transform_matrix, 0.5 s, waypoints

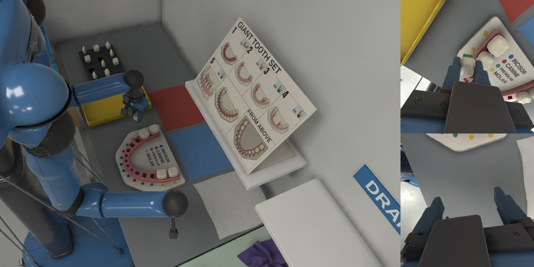R 340 -264 139, 2 36 -93, 100 -5 0, 94. L 360 170 122, 0 1 -100, 59 -81 -1, 26. Base. Camera 163 -695 1252, 30 50 -81, 92 -38 10
right matrix: 0.050 0.999 0.019 0.340 0.932 -0.054 0.358 -0.264 0.358 0.000 -0.934 0.139; gripper: 0.094
left matrix: 0.806 0.592 0.005 0.360 0.591 -0.806 0.014 0.170 0.012 -0.008 -1.000 0.122; gripper: 0.026
base: 0.000 0.000 0.000

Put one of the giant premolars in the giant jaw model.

right matrix: 0.052 0.998 0.020 0.340 0.933 -0.056 0.356 -0.263 0.357 0.000 -0.934 0.139
left matrix: 0.891 0.454 0.001 0.338 0.454 -0.891 0.003 0.108 0.002 -0.002 -1.000 0.090; gripper: 0.000
base: 0.001 0.000 0.000
